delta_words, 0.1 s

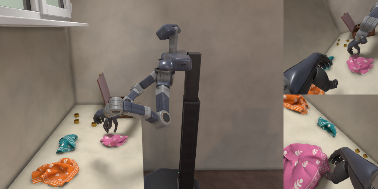R -216 695 1399, -1 100 0, -100 -1 -6, 35, tips 15 22 124, 21 72 125, 4 72 125, -12 73 122, -28 75 109. L -204 520 1132, -6 95 30, 69 26 -67, 50, tips 15 -14 124, 21 -79 125, 4 -79 125, -12 -80 121, -28 -82 109. Base. Camera 1542, 0 29 96, 100 0 0

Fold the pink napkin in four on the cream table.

R left 2 down 2 away 1 open 1t501499499i500500500m500500500r500500500l500500500 L right 0 open 1t500500500i500500500m500500500r500500500l500500500 B500500500
